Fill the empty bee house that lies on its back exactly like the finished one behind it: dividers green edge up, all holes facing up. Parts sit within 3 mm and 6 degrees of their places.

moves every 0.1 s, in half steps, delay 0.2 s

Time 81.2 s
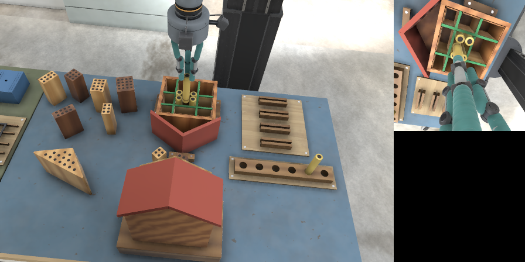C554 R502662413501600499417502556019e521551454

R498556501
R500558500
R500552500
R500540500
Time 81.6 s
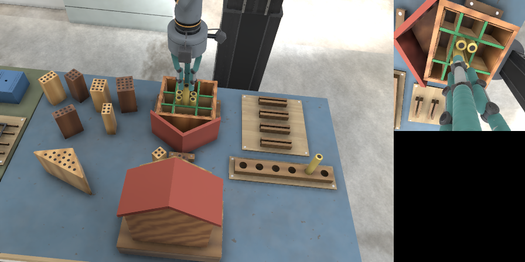C554 R502673413501600499417502556019e518556449

R500526500
R500514500500500500510
R500506500500502500508
hold
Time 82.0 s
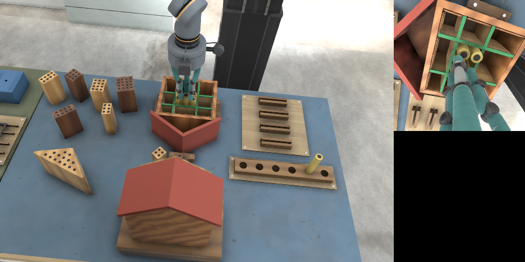C554 R502682413501600499417502556019e517561445

R500502500500500500500
hold
R500500500
hold
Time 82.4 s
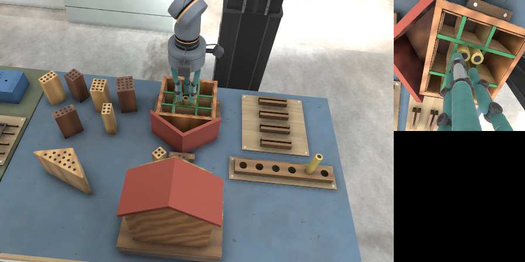C554 R502683413501600499418502557028e516562445

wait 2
R500492500
R504484498
R521482489
R545484477500500500504
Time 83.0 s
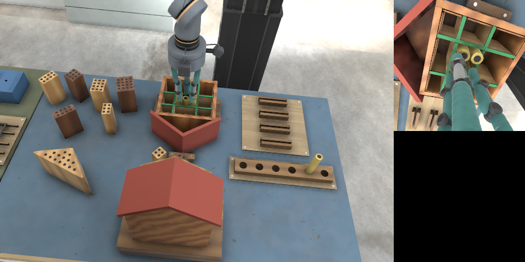C554 R502683413501600499418502557028e516562445

R571490462
R590498451
R599502446
R599502446
